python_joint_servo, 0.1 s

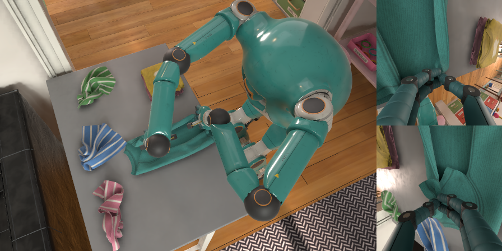R joints 129 13 -91 48 86 -109 -29, 578 0 745, 1 -53 -85, 1 85 -53, 0, tips 0 -7 145, 12 5 146, -12 4 147. L joints 110 60 -79 136 -106 49 14, 358 -32 732, -1 -58 -81, 0 -82 58, 0, tips 0 7 146, 12 -5 147, -12 -1 145. Torso joints 275. Base. Camera 663 507 1740, -21 -45 -87, -91 41 2
right.servo_j([2.254, 0.224, -1.585, 0.841, 1.509, -1.894, -0.506])
right.gripper.move(0.000)
right.move_thumb(0.000, -0.007, 0.145)
right.move_index(0.012, 0.005, 0.146)
right.move_middle(-0.012, 0.004, 0.147)
left.servo_j([1.912, 1.055, -1.387, 2.369, -1.857, 0.855, 0.246])
left.gripper.move(0.000)
left.move_thumb(0.000, 0.007, 0.146)
left.move_index(0.012, -0.005, 0.147)
left.move_middle(-0.012, -0.001, 0.145)
torso.move(0.275)
base.move(0.000, 0.000, 0.000)

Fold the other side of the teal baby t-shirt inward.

right.servo_j([2.261, 0.281, -1.563, 0.919, 1.532, -1.867, -0.476])
right.gripper.move(0.026)
right.move_thumb(0.000, -0.027, 0.145)
right.move_index(0.012, 0.024, 0.146)
right.move_middle(-0.012, 0.025, 0.147)
left.servo_j([1.983, 1.030, -1.411, 2.358, -1.808, 0.898, 0.269])
left.gripper.move(0.026)
left.move_thumb(0.000, 0.026, 0.145)
left.move_index(0.012, -0.024, 0.147)
left.move_middle(-0.012, -0.026, 0.146)
torso.move(0.273)
